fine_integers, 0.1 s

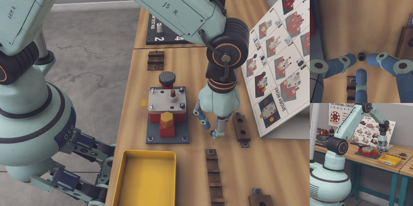R 521 -55 854, 0 0 -100, 94 -33 0, 19, tips 0 -17 147, 15 9 147, -15 9 147. Base. Camera 467 -460 1359, -16 67 -72, 98 17 -7
52104,-5455,85397,-25625,-18163,-99,1933,0,-1743,14685,1549,878,14655,-1538,889,14687,0,0,0

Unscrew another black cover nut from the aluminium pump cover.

52110,-5469,85497,-25701,-18050,-94,1711,0,-1448,14685,1352,786,14653,-1297,737,14685,-8,17,-1
